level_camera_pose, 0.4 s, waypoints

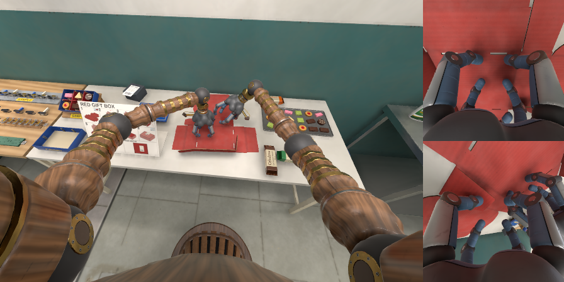R 66 761 727, -60 80 2, -80 -60 2, 70, tips 0 -45 179, 45 0 179, 0 45 179, -45 0 179. L -47 812 646, 0 100 0, -68 0 73, 70, tips 0 45 179, 45 0 179, 0 -44 179, -46 0 179. Base. Head 5 55. Camera 1683, 0 82 57, 100 0 0
R516690432440580502420440502070t500500500i500500500m500500500r500500500 L488703411500600500432500573070t500500500i500500500m500500500r500500500 B500500500 E500500

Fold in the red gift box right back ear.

R515695432433574503426433503070 L488707411500600500432500573074t500501500i502501502m499496501r496500503
